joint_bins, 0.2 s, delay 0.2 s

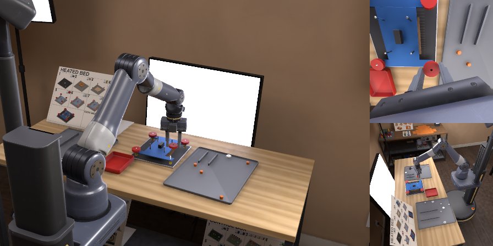R joints 10 49 70 0 61 -27, 588 -94 102, 0 0 -100, 29 -96 0, 39. Torso joints 499. Base. Camera -966 -744 976, 85 33 -42, 37 -93 3

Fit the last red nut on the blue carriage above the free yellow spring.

128 132 131 130 122 118 0 128 128 128 128
